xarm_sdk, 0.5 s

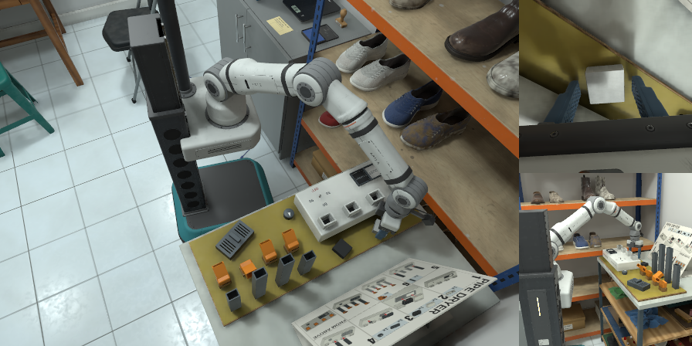R 438 -562 36, 0 0 -100, -64 -77 0, 62. Base. Camera -70 -888 1044, 15 51 -84, 97 -25 2
arm.set_servo_cartesian([437.9, -561.6, 35.8, -179.8, -0.1, -39.9])
arm.set_gripper_position(482)
base.move(0.0, 0.0, 0.0)

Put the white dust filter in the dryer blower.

arm.set_servo_cartesian([438.0, -561.7, 35.7, -179.8, -0.1, -39.9])
arm.set_gripper_position(259)
